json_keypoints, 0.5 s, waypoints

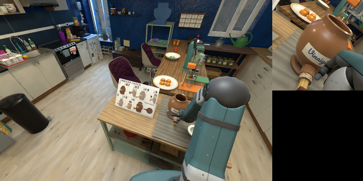R 511 -157 1004, 6 10 -99, 86 -50 0, 24, tips 15 20 125, 15 75 126, 6 43 74. Base. Camera 25 173 1724, 76 0 -65, 0 -100 0
{"arm": {"points": [504.5, -169.1, 1122.9, 492.1, -146.2, 1003.6, 530.5, -168.7, 1003.6], "thumb": [15.4, 19.6, 124.6], "index": [15.4, 74.8, 126.0], "middle": [5.9, 43.3, 73.7]}, "base": [0.0, 0.0, 0.000]}

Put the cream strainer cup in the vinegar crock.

{"arm": {"points": [475.7, -279.2, 1087.3, 442.0, -248.7, 967.3, 513.7, -304.1, 967.3], "thumb": [15.4, -12.5, 123.2], "index": [15.3, 104.8, 124.2], "middle": [5.7, 43.3, 73.9]}, "base": [-0.1, 0.0, 0.000]}
